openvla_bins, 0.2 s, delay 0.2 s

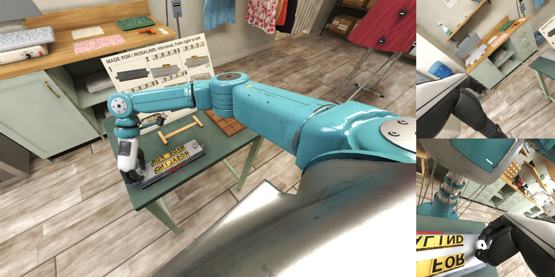R -222 112 520, 0 61 79, -14 79 -60, 18, tips 14 29 124, 24 62 126, 7 62 124. L -551 16 116, 0 62 79, 61 62 -49, 96, tips 15 12 123, 21 -106 124, 4 -106 125. Base. Head -38 52. Camera 521, 0 -62 -79

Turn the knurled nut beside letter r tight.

128 128 128 128 170 180 7 128 128 128 128 128 128 128 128 128 128 128 128 128 128 128 255 128 128 128 128 128 128 128 128 128 128 128 128 128 128
